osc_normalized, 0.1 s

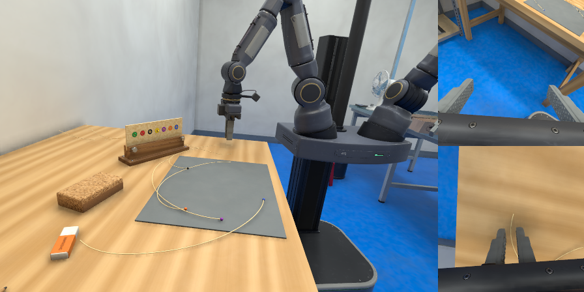R 105 -492 835, 0 1 -100, 100 10 0, 15. L 408 77 937, 32 -73 -60, -88 -46 10, 110. Camera 963 -636 1077, -94 12 -31, 11 99 7

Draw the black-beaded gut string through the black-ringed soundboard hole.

[0.001, -0.005, 0.002, 0.000, 0.000, 0.000, 0.73, 0.000, 0.000, 0.000, 0.000, 0.000, 0.000, -1.00]
